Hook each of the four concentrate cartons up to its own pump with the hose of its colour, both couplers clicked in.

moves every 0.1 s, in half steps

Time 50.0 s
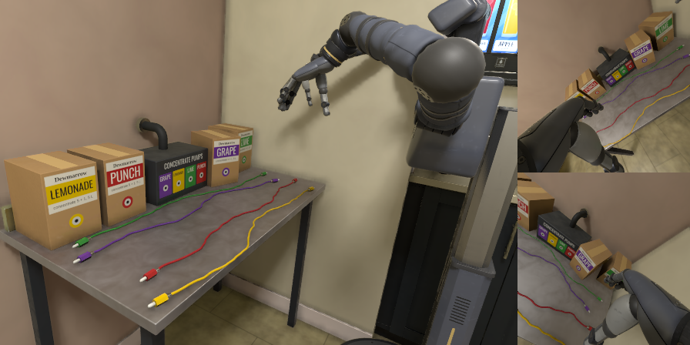C518 R543526585500600500413500550096t515488623i521606624m504606625r487607622l472604602e640458594 L534521463500600500586500450096t515512623i521394624m504394625r487393622l472396602e572494374

hold
hold
R499504496496502501500
R499508487489504502500
R498512480482508501500
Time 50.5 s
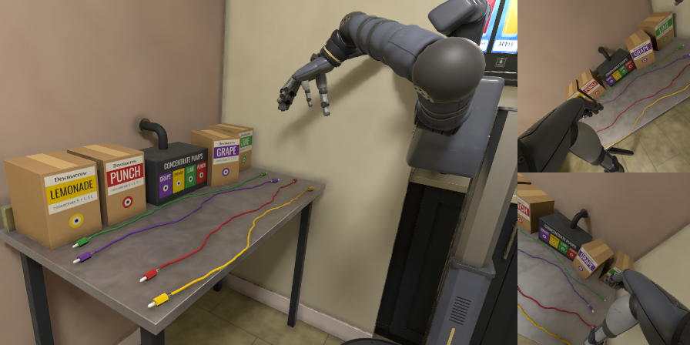C518 R543527583499600494415502552096t515488623i521606624m504606625r487607622l472604602e640459595 L534521463500600500586500450096t515512623i521394624m504394625r487393622l472396602e572494374

R496516472474510502500
R494520464464514503500e494516511
R493522457459518503500e492518512
R491522451452522501500e491522517
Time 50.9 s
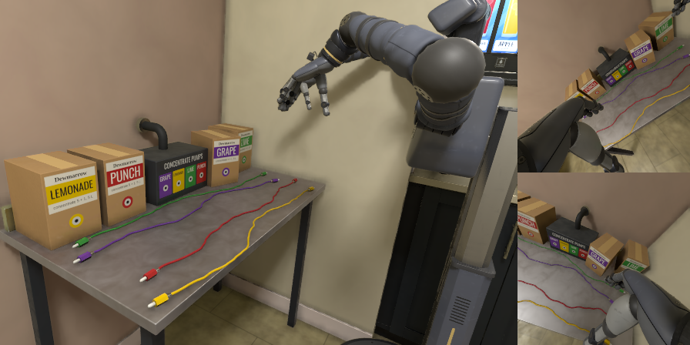C518 R541531574495595468421516559096t515488623i521606624m504606625r487607622l472604602e639462597 L534521463500600500586500450096t515512623i521394624m504394625r487393622l472396602e572494374

R491518446446526501500e491528519
R488516443439532499500e492532521
R487512444431536496500e492536524
R485506451424540494500e493540525
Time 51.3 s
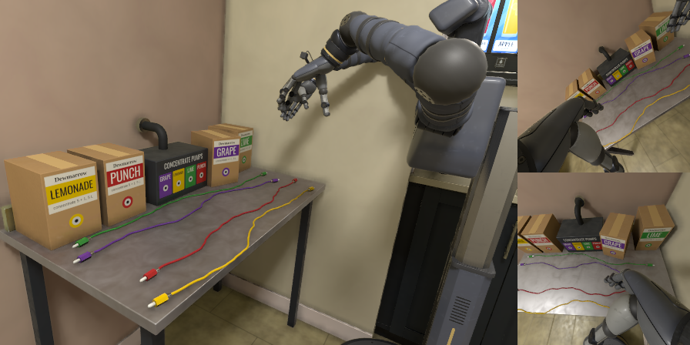C518 R537533557484570430437547562096t515488623i521606624m504606625r487607622l472604602e637469601 L533521461500600500586500450096t515512623i521394624m504394625r487393622l472396602e572494374

R485502460420546490500
R483496472413552485500
R507500529513492502500
R509500527511492503500
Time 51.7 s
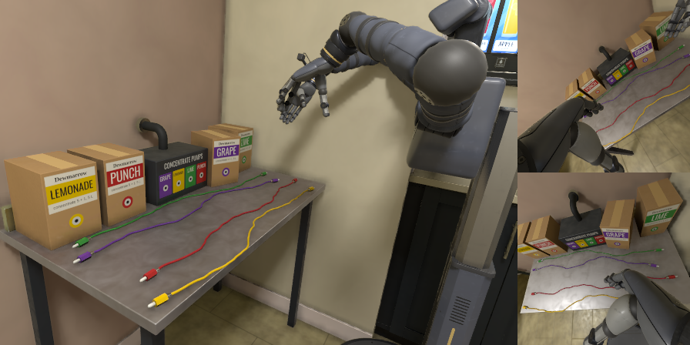C518 R536533555481564425441554560096t515488623i521606624m504606625r487607622l472604602e636472603 L533521461500600500586500450096t515512623i521394624m504394625r487393622l472396602e572494374

hold
hold
hold
R508502514e500492494
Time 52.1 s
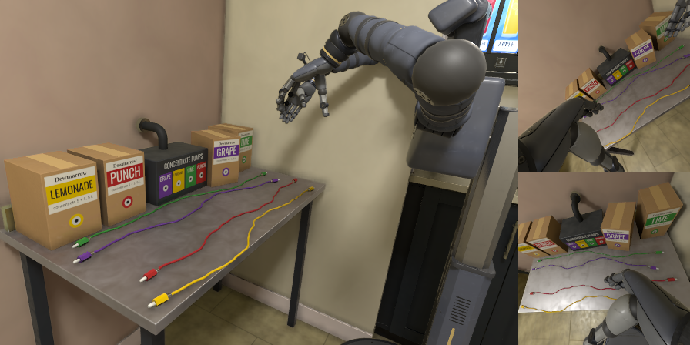C518 R536533555481564425440553560096t515488623i521606624m504606625r487607622l472604602e636471603 L533521461500600500586500450096t515512623i521394624m504394625r487393622l472396602e572494374

Re499484487
Re499480484
hold
R504498504
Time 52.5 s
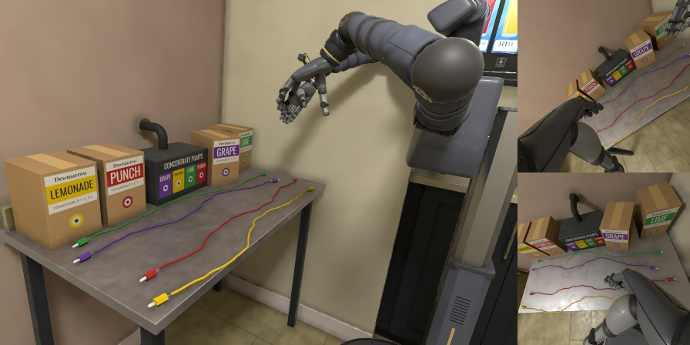C518 R537533556481563425440553560096t515488623i521606624m504606625r487607622l472604602e636468600 L533521463500600500586500450096t515512623i521394624m504394625r487393622l472396602e572494374

R503498503
Re499482484
R504500502e497468470
Re497466467
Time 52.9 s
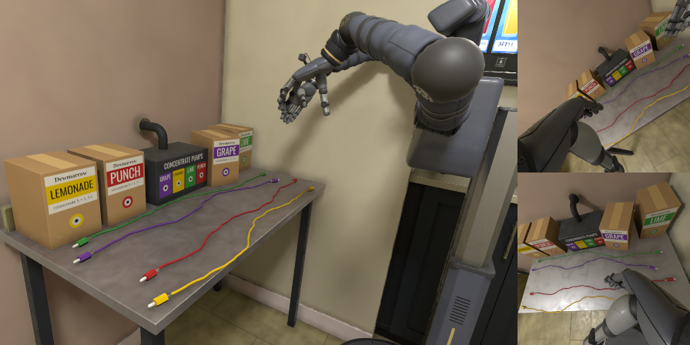C518 R537533557481563425440553560096t515488623i521606624m504606625r487607622l472604602e636465597 L534521463500600499586500450096t515512623i521394624m504394625r487393622l472396602e571494374

Re496470469
hold
R500500500e499490490
hold
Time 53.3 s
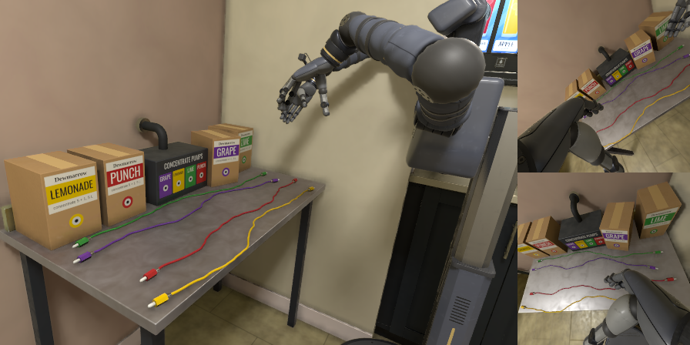C518 R537533557481563425440553560096t515488623i521606624m504606625r487607622l472604602e635460593 L533521463500600500586500450096t515512623i521394624m504394625r487393622l472396602e572494374

hold
hold
hold
B500500503
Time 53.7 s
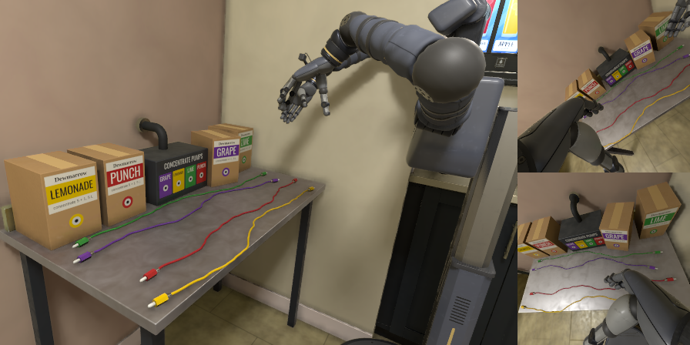C518 R537533557481563425440553560096t515488623i521606624m504606625r487607622l472604602e635460592 L534521463500600500586500450096t515512623i521394624m504394625r487393622l472396602e572494374

B500500509
B500500519
B500500529
L500500497 B500500537
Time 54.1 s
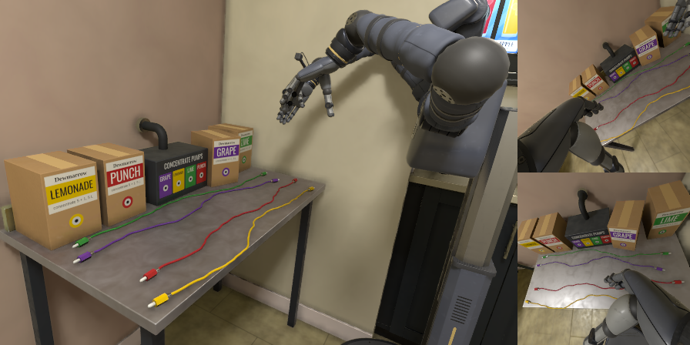C518 R534533551485563424437553557096t515488623i521606624m504606625r487607622l472604602e629460591 L535521457500600499589500454096t515512623i521394624m504394625r487393622l472396602e577494370

R499500496 L501500494 B500500544
B500500552
B500500559
R499498498 B500500564
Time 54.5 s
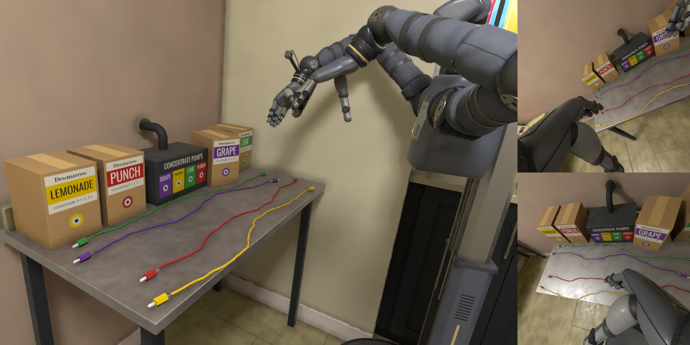C518 R523533528499563423428553545096t515488623i521606624m504606625r487607622l472604602e613460586 L541521435500600500596500471096t515512623i521394624m504394625r487393622l472396602e595495359

B500500569
R501500497 L502500499 B500500574
B500500577
B500500579
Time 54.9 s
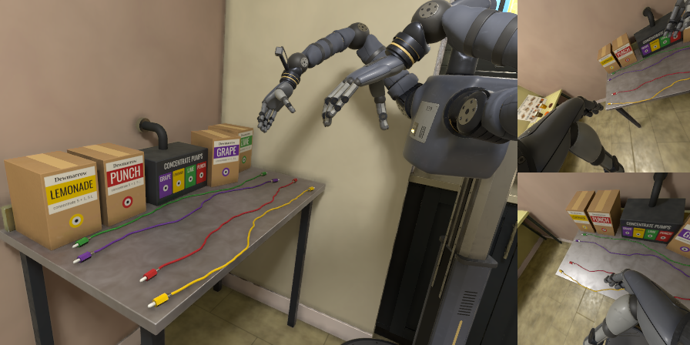C518 R516533496516563424420553528096t515488623i521606624m504606625r487607622l472604602e591460573 L555521410500600500600500493096t515512623i521394624m504394625r487393622l472396602e624495349

B500500581
B500500582
B500500582
B500500580
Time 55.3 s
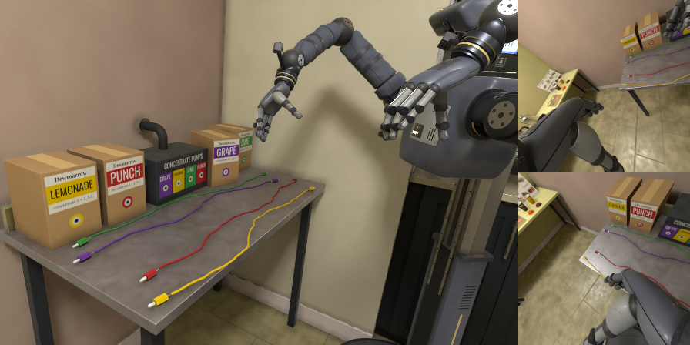C518 R517533465532563430416553510096t515488623i521606624m504606625r487607622l472604602e571460555 L573521390500600500599500515096t515512623i521394624m504394625r487393622l472396602e658495345

B500500577
B500500573
B500500569
B500500564
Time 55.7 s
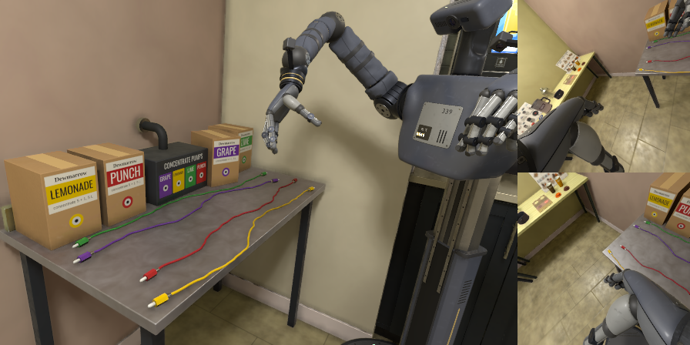C518 R526533431549563440416553488096t515488623i521606624m504606625r487607622l472604602e557460534 L599521372500600500592500539096t515512623i521394624m504394625r487393622l472396602e689495349

B500500557
B500500550
R499500504 B500500543
B500500535
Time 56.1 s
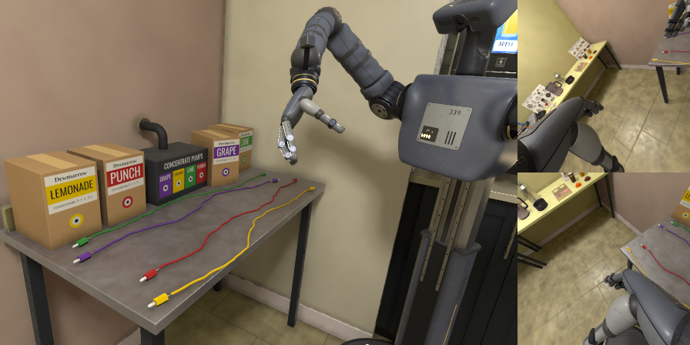C518 R535533413557563448419553476096t515488623i521606624m504606625r487607622l472604602e550460518 L616521365500600500586500552096t515512623i521394624m504394625r487393622l472396602e710495355

B500500527
L497498501 B500500518
B500500509
R497498503 L497500503 B503500502
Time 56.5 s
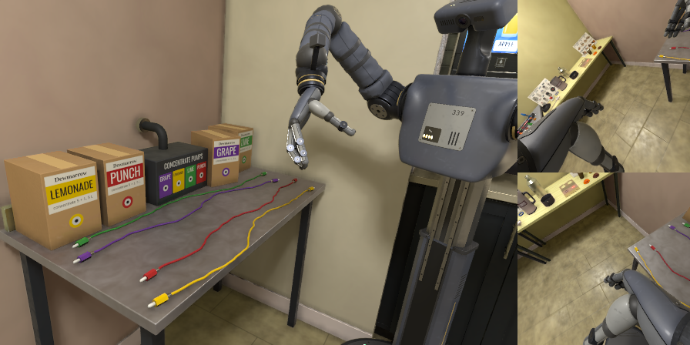C518 R538533407559563450420553473096t515488623i521606624m504606625r487607622l472604602e548460511 L621521363500600500583500556096t515512623i521394624m504394625r487393622l472396602e717495359

B512500500
B524500499
B535500500
R488508491 B545500500
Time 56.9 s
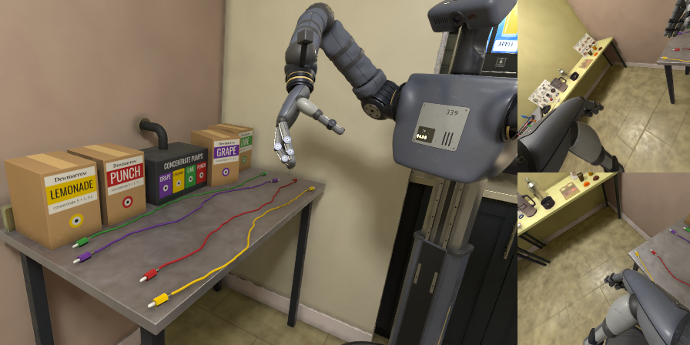C518 R531532404559563450420553472096t515488623i521606624m504606625r487607622l472604602e541460506 L614520360500600499583501556096t515512623i521394624m504394625r487393622l472396602e709494354

B553500500
B559500500
B563500500
B565500500
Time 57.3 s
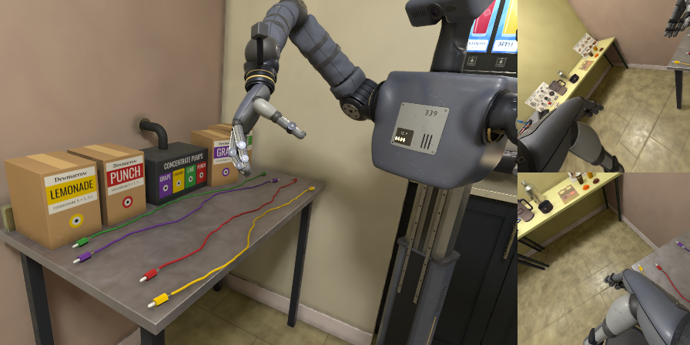C518 R506533387559563450420553473096t515488623i521606624m504606625r487607622l472604602e520460492 L589521343500600500583500556096t515512623i521394624m504394625r487393622l472396602e689494340

B564500500
B561500501
B557500501
B550500500
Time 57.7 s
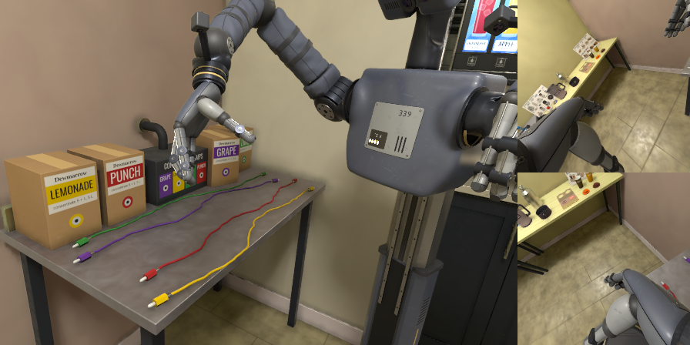C518 R484534371559563450420553472096t515488623i521606624m504606625r487607622l472604602e497460477 L567521327501600500583500556096t515512623i521394624m504394625r487393622l472396602e666494325

B541500500
B530500500
B519500500
B508500499
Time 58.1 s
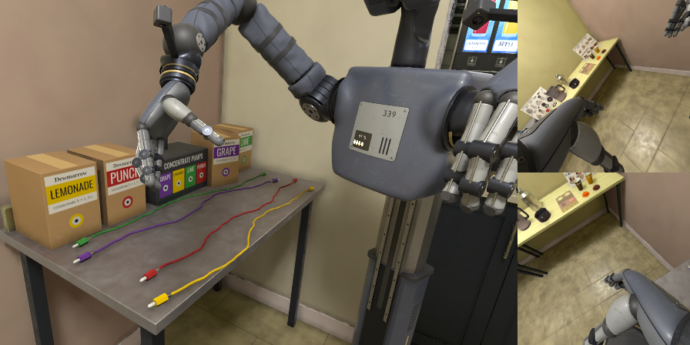C518 R474534365560563450420554472096t515488623i521606624m504606625r487607622l472604602e486460469 L557521321501600500583499556096t515512623i521394624m504394625r487393622l472396602e655494317

B506500493
B513500480
R499500502 B523499464
B532498450
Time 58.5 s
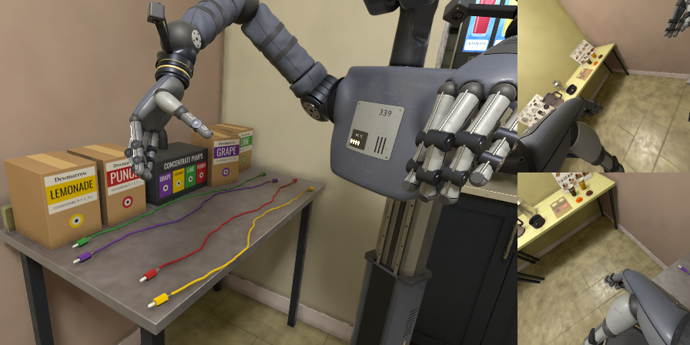C518 R466532371555564446418553479096t515488623i521606624m504606625r487607622l472604602e483460472 L545520321499600500587501549096t515512623i521394624m504394625r487393622l472396602e643494310

R480510498 L477504494 B540498441
R485506502 B546497435
B548497430
B549497428
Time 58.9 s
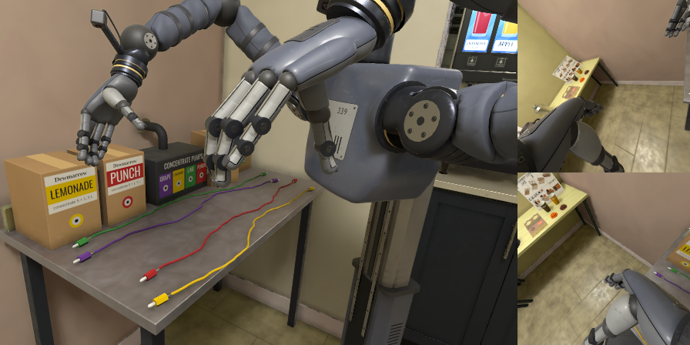C518 R434533389543563436416553496096t515488623i521606624m504606625r487607622l472604602e475460485 L501521324500600500595500531096t515512623i521394624m504394625r487393622l472396602e599493294

B547497431
B544497435
B539498443
L502500502 B532498454
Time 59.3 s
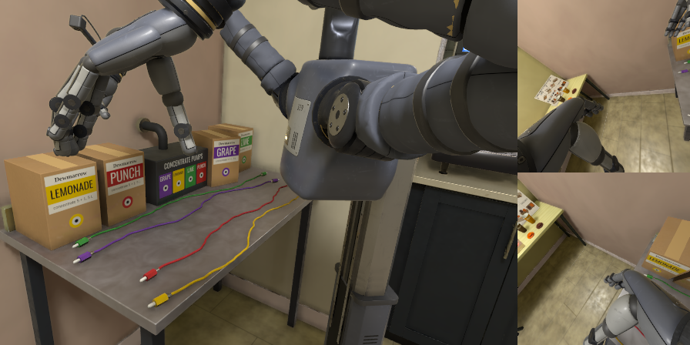C518 R411534412530563429416554512096t515488623i521606624m504606625r487607622l472604602e469460498 L464521334501600500599499512096t515512623i521394624m504394625r487393622l472396602e554493287

B523499466
R510496499 L512498501 B513499481
R512494496 L514496498
R511494494 L513496494
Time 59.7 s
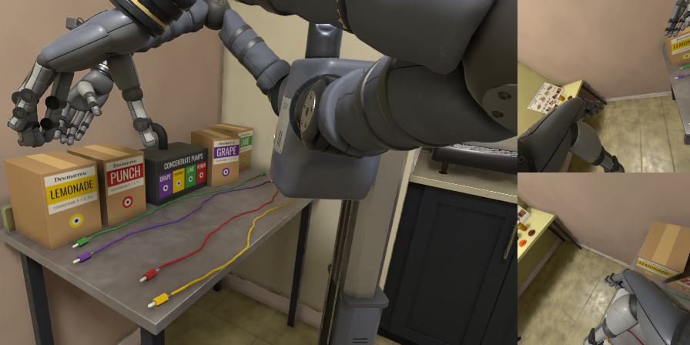C518 R406533418527563427417553516096t515488623i521606624m504606625r487607622l472604602e467460503 L456521339500600499600500507096t515512623i521394624m504394625r487393622l472396602e538494286

L509498495
hold
hold
hold
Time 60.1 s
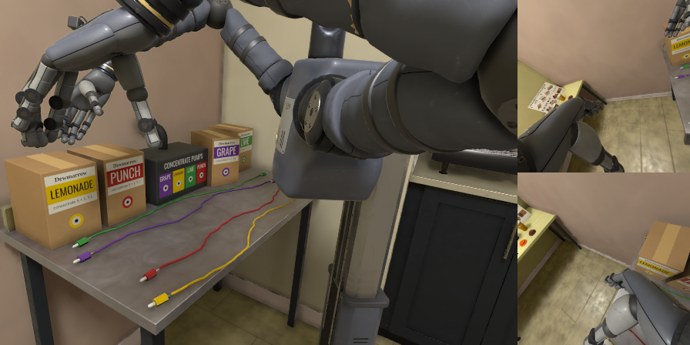C518 R406533418527563427417553516096t515488623i521606624m504606625r487607622l472604602e467460502 L457521338500600500600500507096t515512623i521394624m504394625r487393622l472396602e538494286

hold
hold
hold
hold
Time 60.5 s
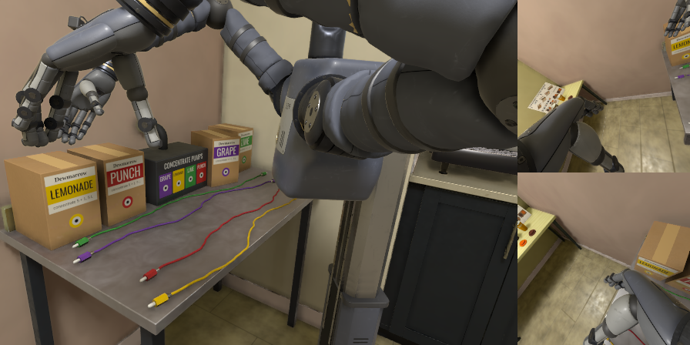C518 R407533418527563427417553516096t515488623i521606624m504606625r487607622l472604602e467460503 L457521338500600500600500507096t515512623i521394624m504394625r487393622l472396602e538494286

hold
R498500498498502498500
R499498494495504497500
R502494488491508495500
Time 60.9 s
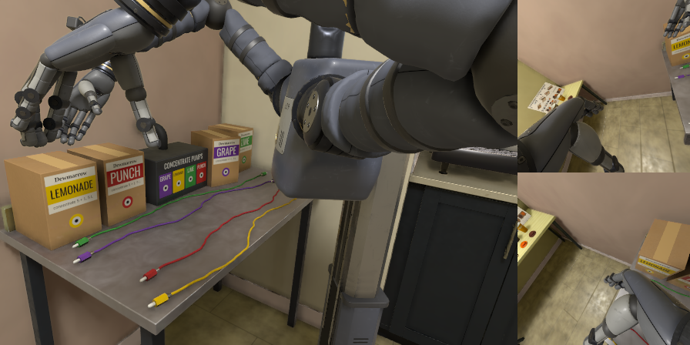C518 R406533417526562426418555516096t515488623i521606624m504606625r487607622l472604602e467461502 L456521338500600500600500507096t515512623i521394624m504394625r487393622l472396602e538494286

R501490482487512494500
R502488475484516490500
R500486470480520487500
R499482466475522483500
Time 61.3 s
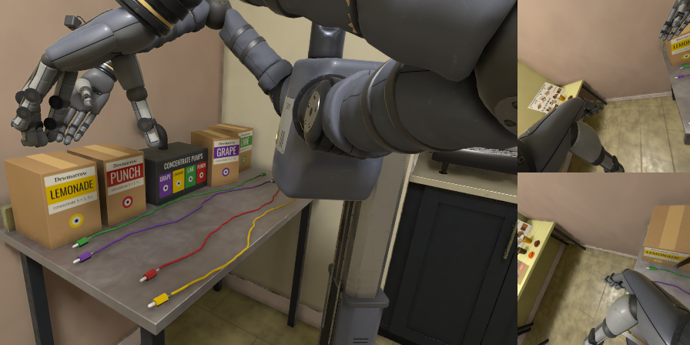C518 R406529410520548415425564519096t515488623i521606624m504606625r487607622l472604602e467461502 L457521338500600500600500507096t515512623i521394624m504394625r487393622l472396602e538494286

R499480464471526480500
R498478462468530476500e492510501
R498474460466532473500e490510499
R496470460463536469500e492510499
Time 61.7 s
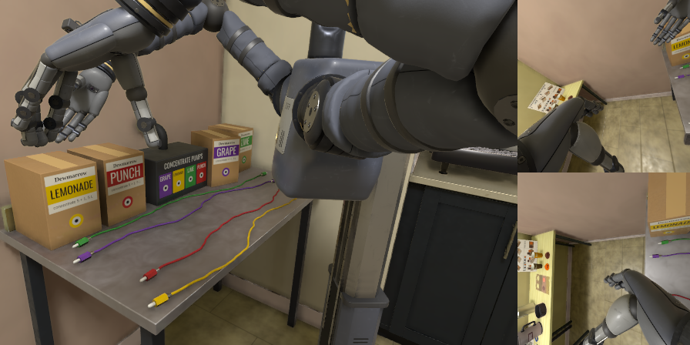C518 R405523401505523403444581516096t515488623i521606624m504606625r487607622l472604602e465462501 L457521338500600500600500507096t515512623i521394624m504394625r487393622l472396602e538494286

R495470462461538465500e492508497
R495470464456540460500e492510497
R493468465453540456500e490512497
R491470469452542450500e489512496
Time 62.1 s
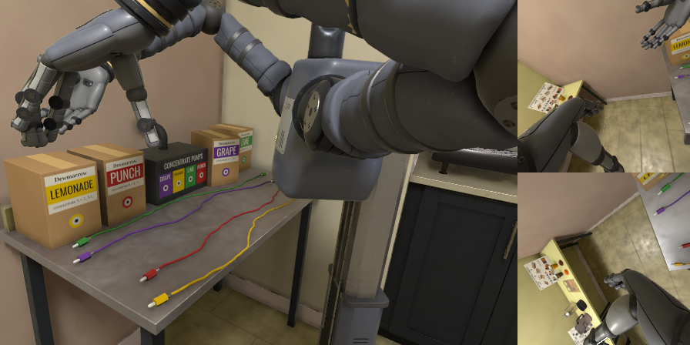C518 R402515393477493403475597499096t515488623i521606624m504606625r487607622l472604602e463464501 L457521338500600500600500507096t515512623i521394624m504394625r487393622l472396602e538494286

R490472475450544447500
R489476479447544441500
R489480483446544437500
R490484487446546435500e489512496
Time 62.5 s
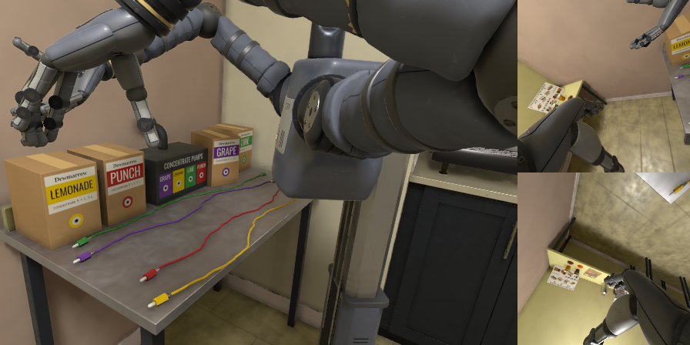C518 R398510390439477424513592462096t515488623i521606624m504606625r487607622l472604602e460467500 L457521338500600500600500507096t515512623i521394624m504394625r487393622l472396602e538494286

R493490491444546431500e489512494
R495496495441544428500e487516496
R496504499439544426500e487518496
R496510503439546426500
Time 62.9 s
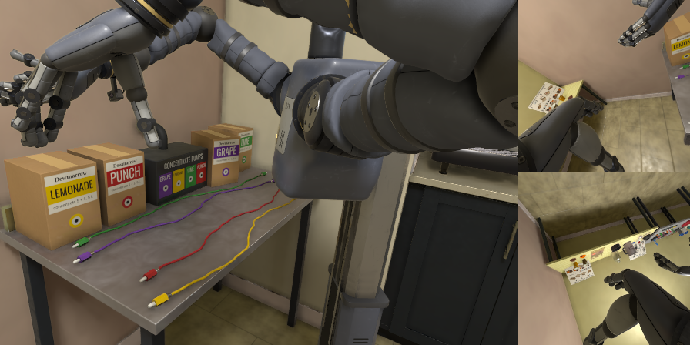C518 R396509390412489454532558425096t515488623i521606624m504606625r487607622l472604602e458470498 L457521338500600500600500507096t515512623i521394624m504394625r487393622l472396602e538494286

R497516505439548426500e487518492
R493520507439550428500e488514488
R491524509439550430500e488516486
R490528512440552434500e486518486
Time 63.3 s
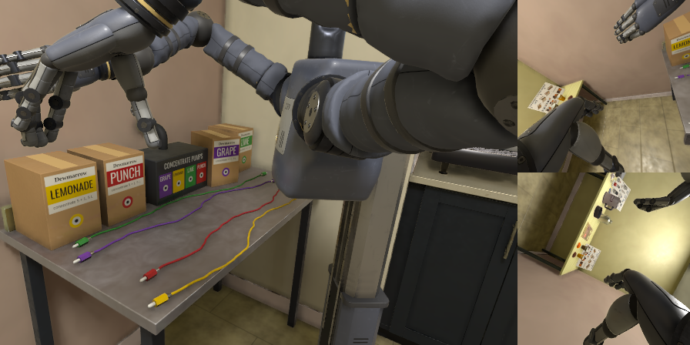C518 R394515393405528486514501401096t515488623i521606624m504606625r487607622l472604602e455474496 L457521338500600500600500507096t515512623i521394624m504394625r487393622l472396602e538494286

R488530512438556438500e485518482
R488534514439558442500e485520480
R490538516440558446500e485522482
R492542515440558450500e483528482
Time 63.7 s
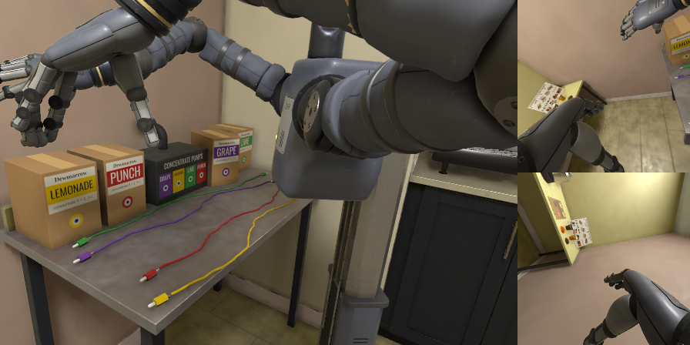C518 R392525397428569502458458420096t515488623i521606624m504606625r487607622l472604602e452478492 L457521338500600500600500507096t515512623i521394624m504394625r487393622l472396602e538494286

R494548515440560452500e482536484
R498560514441560454500e478550485
R498574516441562458500e474566488
R497586521442562460500e473584494
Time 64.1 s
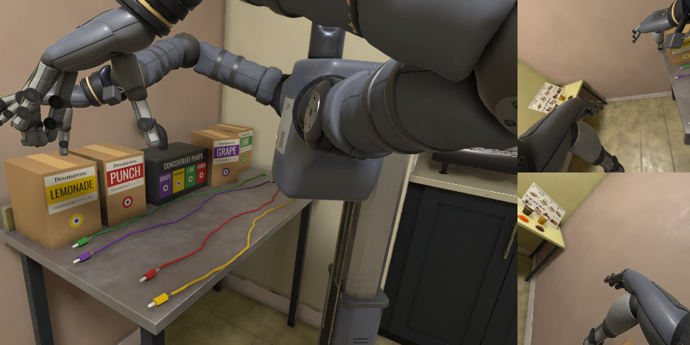C518 R393538399452587496419454463096t515488623i521606624m504606625r487607622l472604602e447489489 L457521338500600500600500507096t515512623i521394624m504394625r487393622l472396602e538494286

R500594524446560461500e477594497
R504596528452560465500e484594498
R509592531459560470500e490592497
R513588532464560473500e496590501 Le500500500
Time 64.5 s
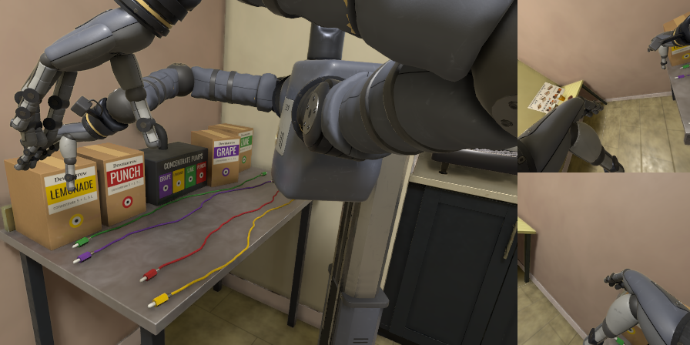C518 R395562405472593478406477525096t515488623i521606624m504606625r487607622l472604602e443510489 L457521338500600500600500507096t515512623i521394624m504394625r487393622l472396602e538494286

R515584534468560474500e500584502
R517580536472558478500e506580499
R522576537477554481500e508572503
R524570537481550483500e510564503
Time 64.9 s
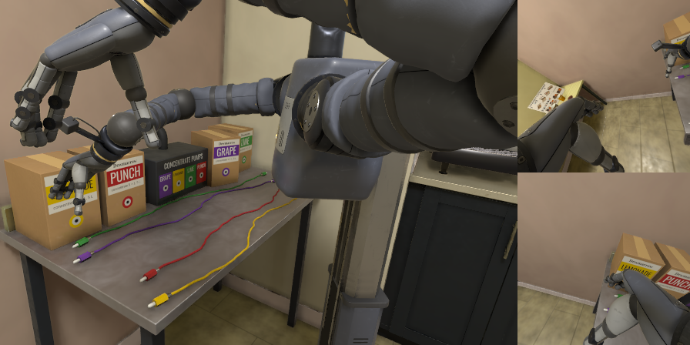C518 R399579413476592470424501565096t515488623i521606624m504606625r487607622l472604602e444527490 L457521338500600500600500507096t515512623i521394624m504394625r487393622l472396602e538494286

R525564535486546484500e512560502
R525558533488542488500e514556500
R525552531490538489500e514550502
R522544527495534491500e514542500
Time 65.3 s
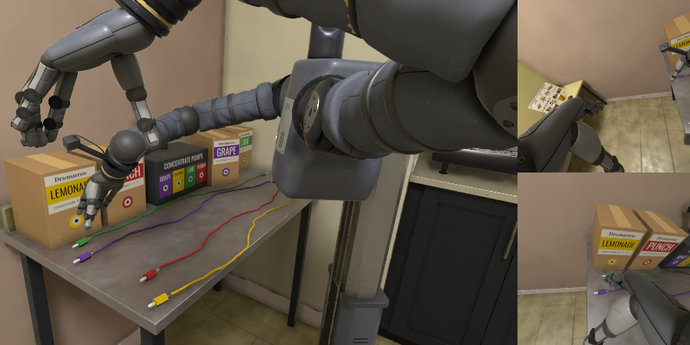C518 R404591420475592470448514584096t515488623i521606624m504606625r487607622l472604602e447540491 L457521338500600500600500507096t515512623i521394624m504394625r487393622l472396602e538494286

R522538523497530492500
R519530519497524494500
R514524516497518496500
R510516511499512496500
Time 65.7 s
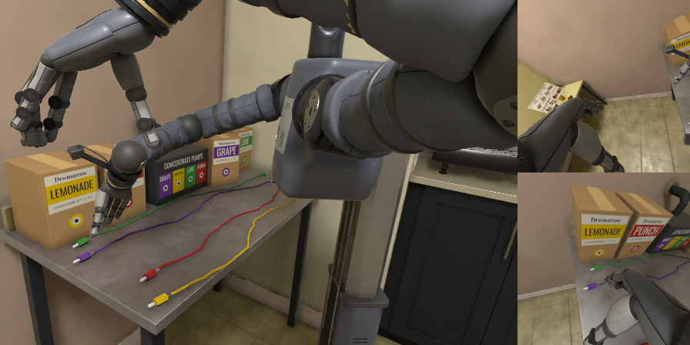C518 R408597424473592472464517592096t515488623i521606624m504606625r487607622l472604602e450546491 L457521338500600500600500507096t515512623i521394624m504394625r487393622l472396602e538494286

R507508507500508498500
R502502502
R500500500500500500500
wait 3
Ri499500500m500496500
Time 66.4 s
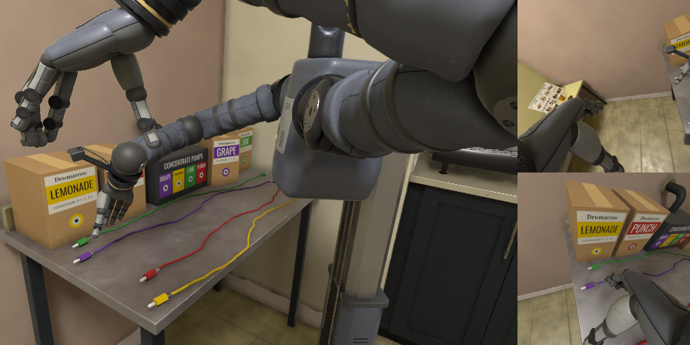C518 R408598425473593473466517592096t515488623i521606624m504606625r487607622l472604602e450547491 L457521338500600500600500507096t515512623i521394624m504394625r487393622l472396602e538494286

Ri498500500m500476497r500484501l500495502
Ri496500500m501450480r500456492l502471507
Ri495500500m502446456r502439465l506443491
Rm502467457r503454448l507443463
